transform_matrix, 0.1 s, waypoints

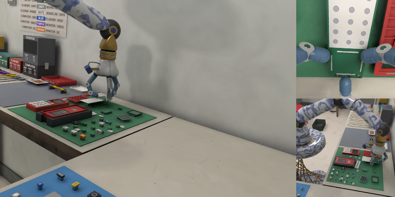R 625 -126 875, -1 -1 -100, 57 82 -1, 46, tips 0 -32 133, 26 16 132, -27 15 132. Base. Camera -83 -678 1122, 86 45 -24, 49 -86 13
matrix: -0.821 0.571 -0.006 0.625 0.571 0.821 -0.008 -0.126 0.000 -0.010 -1.000 0.875; gripper: 0.046; thumb: 0.000 -0.032 0.133; index: 0.026 0.016 0.132; middle: -0.027 0.015 0.132
base: 0.000 0.000 0.000

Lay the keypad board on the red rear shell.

matrix: -0.821 0.571 -0.001 0.586 0.571 0.821 -0.007 -0.132 -0.004 -0.007 -1.000 0.887; thumb: 0.000 -0.030 0.132; index: 0.027 0.016 0.132; middle: -0.027 0.016 0.132
